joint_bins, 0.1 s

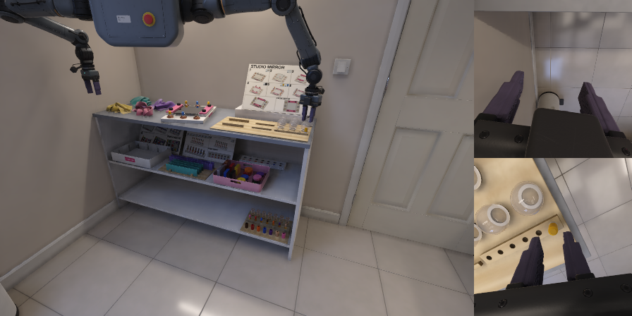R joints 64 109 -127 75 -30 21 -74, 24 -762 913, 0 1 -100, -64 -77 0, 29. L joints 87 89 -111 121 -69 -12 87, 301 450 991, 0 0 -100, -53 -85 0, 76. Torso joints 711. Base. Camera -1108 -375 1239, 90 -2 -44, -2 -100 1

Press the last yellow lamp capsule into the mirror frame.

128 127 127 127 129 128 129 78 128 128 128 128 128 128 128 207 128 128 128 128
